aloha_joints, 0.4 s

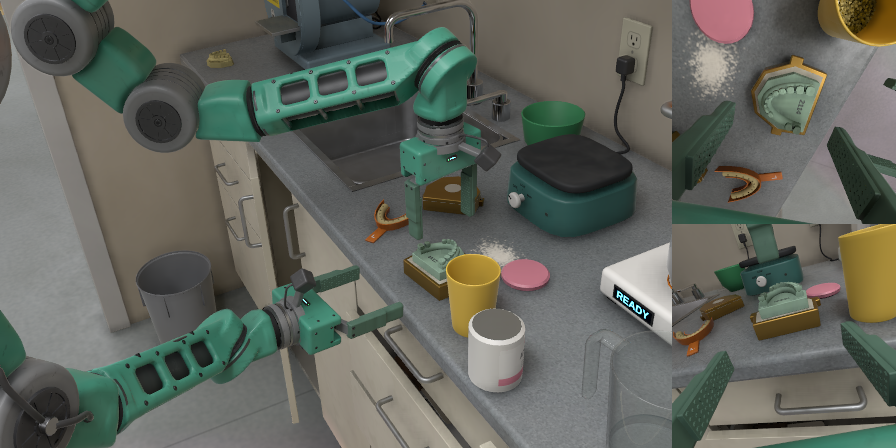R joints -72 -25 23 65 53 47 113, 283 172 31, 81 58 -11, 58 -81 0, 104. L joints 2 -37 66 72 136 125 81, 391 247 108, 1 0 -100, -81 -59 0, 88. Torso joints 648. Base. Camera 350 -695 709, -11 84 -54, 99 7 -9
[0.029, -0.649, 1.151, 1.253, 2.378, 2.179, 1.407, 0.85, -1.255, -0.437, 0.401, 1.139, 0.930, 0.817, 1.970, 1.00, 0.648, 0.000, 0.000, 0.000]

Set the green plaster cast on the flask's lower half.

[0.028, -0.684, 1.276, 1.267, 2.260, 2.361, 1.289, 0.85, -1.256, -0.438, 0.401, 1.140, 0.931, 0.818, 1.969, 1.00, 0.647, 0.000, 0.000, 0.000]
